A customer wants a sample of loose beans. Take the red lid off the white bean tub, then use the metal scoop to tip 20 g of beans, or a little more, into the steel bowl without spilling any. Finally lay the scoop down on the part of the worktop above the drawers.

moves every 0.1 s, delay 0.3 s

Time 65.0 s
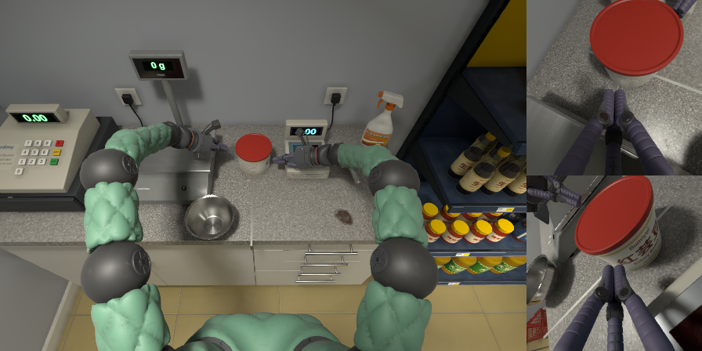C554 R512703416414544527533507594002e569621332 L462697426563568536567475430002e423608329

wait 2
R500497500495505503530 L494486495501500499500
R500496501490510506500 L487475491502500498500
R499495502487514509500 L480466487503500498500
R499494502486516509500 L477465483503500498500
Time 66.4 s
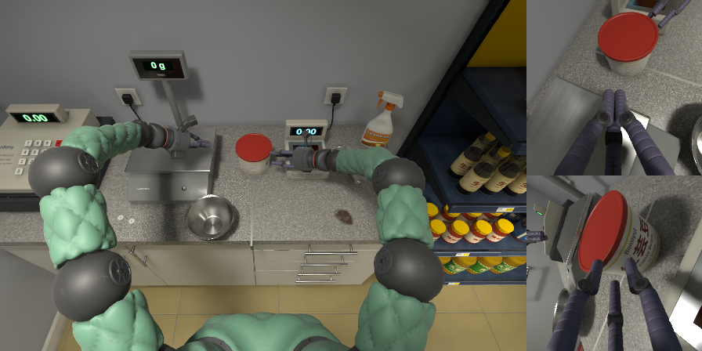C554 R511701419418538542556542572032e570617330 L446680415567562540565476428002e411592316

R480498510 L464484469503500497500
R478499510 L464484470503501497500
R476499511 L464484470503501497500
R475499512 L464484470503501497500
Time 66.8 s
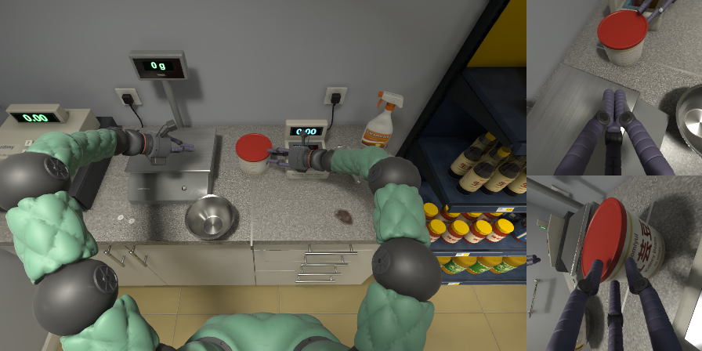C554 R507701421418538544558546568032e566618331 L434675405569559542564477427002e405587308

R477499511 L464484470503501498500
R480498509 L466485471503501498500
R487498505 L476489478
L487493487501500499500
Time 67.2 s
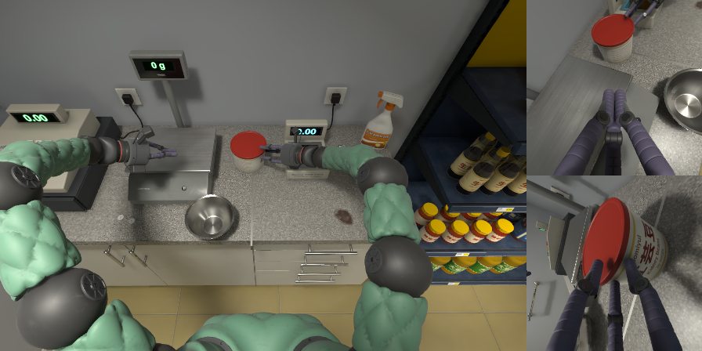C554 R499701426418538544558546568032e561620334 L422670396571555544563478426002e399584301

L497496495
hold
hold
hold
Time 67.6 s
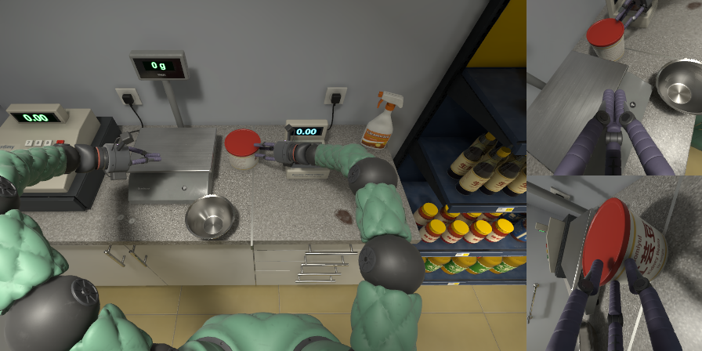C554 R495701428418538544558546568032e559622335 L414667390572553545562478425002e397582297

hold
hold
R502498499
hold
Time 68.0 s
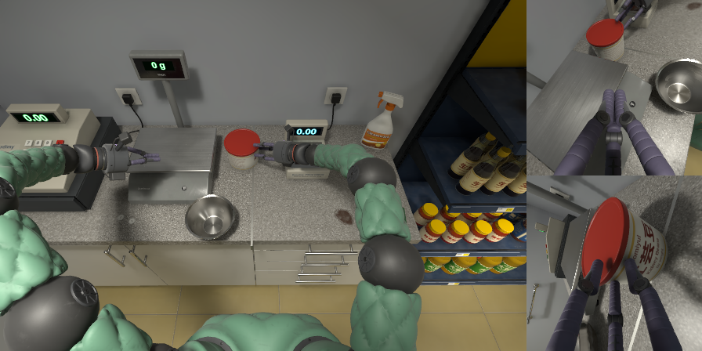C554 R495701428418538544558546568032e559622334 L414667390572553545563478425002e397582297

L502498499
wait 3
R502497498500500500468
hold
hold
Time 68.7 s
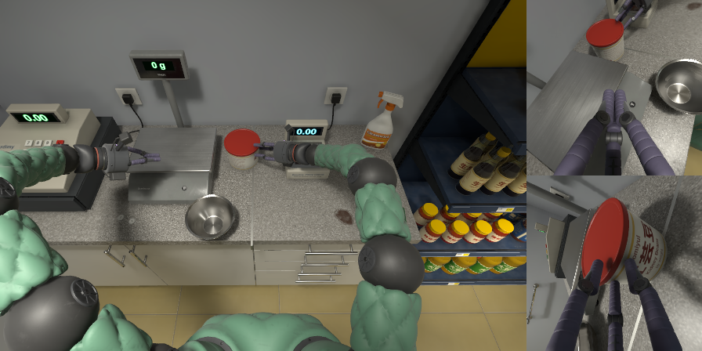C554 R495701428419538544558546568032e559622334 L414667390572553545563478425002e397582297

hold
R501498498
hold
hold
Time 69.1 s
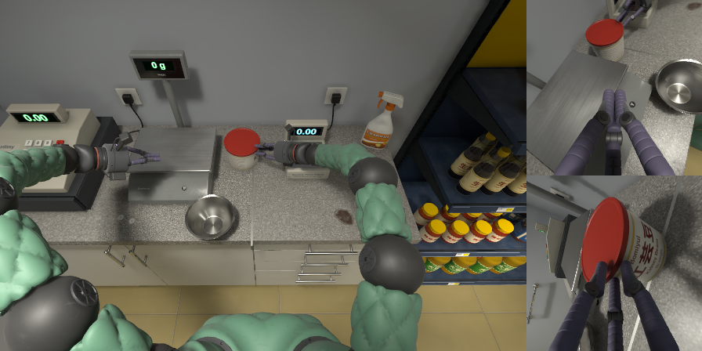C554 R496701428419538544558546568019e559621334 L414667390572553545563478425002e397582297

hold
hold
R501491499502500504500
R501481499504500507500
R502468499506500511500
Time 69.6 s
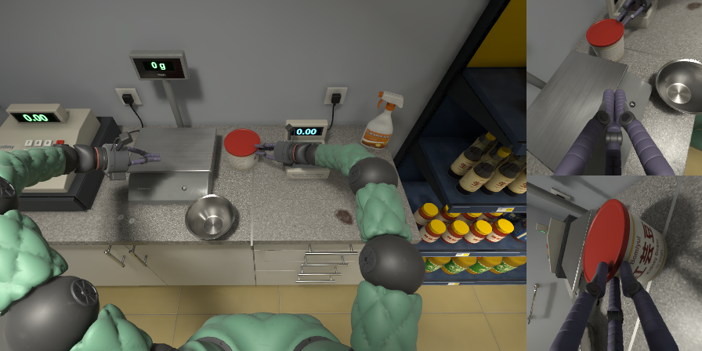C554 R496700428418537544558546567018e559621334 L414667390572553545563478425002e397582297

R506456497507500513500 L501498499
R514449492506502512500
R523447485505503510500
R529457470504506507500
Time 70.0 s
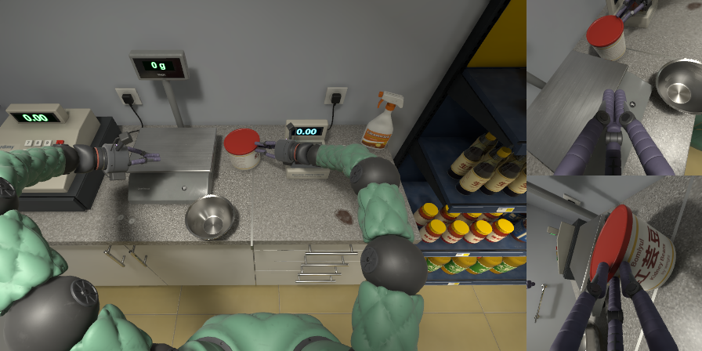C554 R496694427416528546554548570016e561619333 L414667390572553545563478425002e397582296

R530473454503509504500
R526490441501511502500
R523500434500513501500
R521508431500513500500
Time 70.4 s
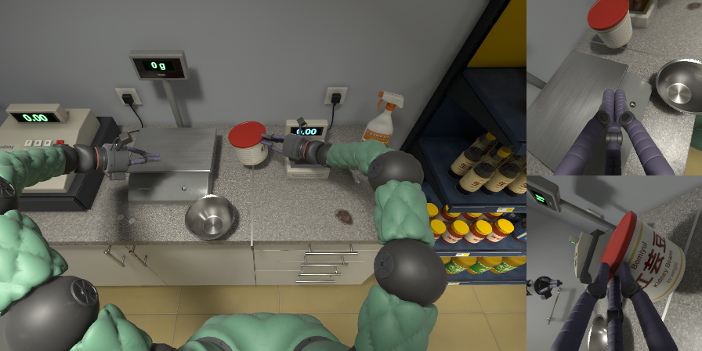C554 R504680419417519552554549568016e567606326 L414667390572553545562478425002e397582296

R519513431499513500500
R518518433499513499500
R516522435498513499500
R515528437498513499500e511505488
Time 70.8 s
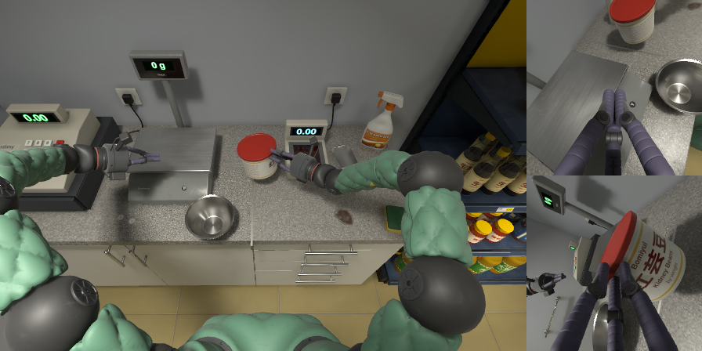C554 R511682399426519564564549559015e573596315 L414667390572553545562478425002e397582297

R513532439498513498500e509513493
R511537442497512498500e508521497
R510539446496512497500
R508542456495509497500
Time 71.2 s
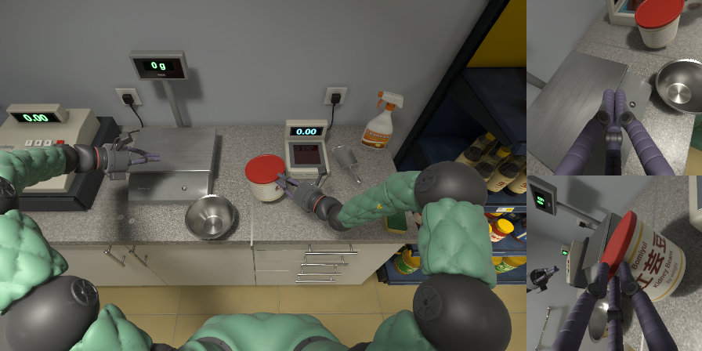C554 R515690378437523574573549547015e577595309 L414667390572553545563478425002e397582297

R504547466492507495500
R502548480491503494500
R500551486488502494500
R498552490
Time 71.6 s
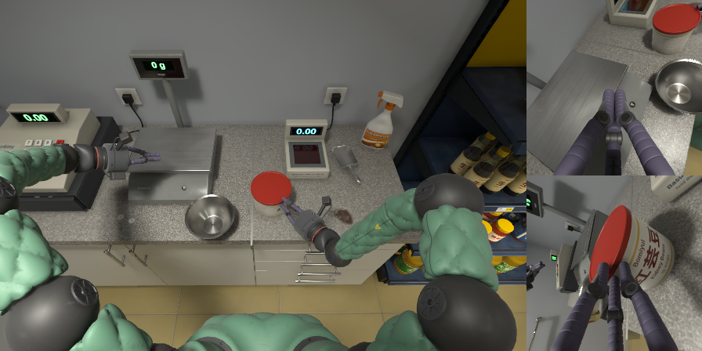C554 R518701365447524581579548538016e579604310 L414667391572553545563478425002e397582298

R500499506499500500500
hold
R498499508
hold
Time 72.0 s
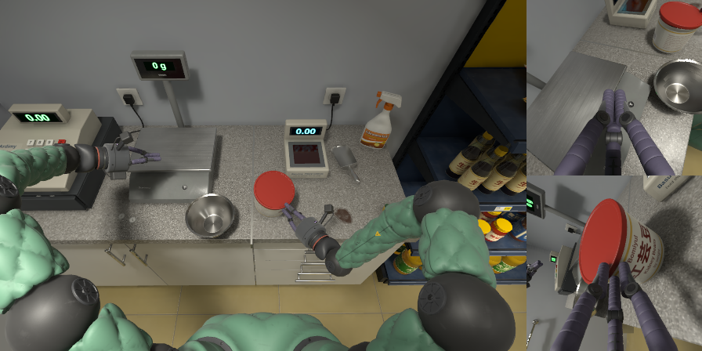C554 R520702364448521583580547538015e580607311 L414667392572553545563478425002e397583300

hold
R502501497
R501500498 L502497498
R500498499
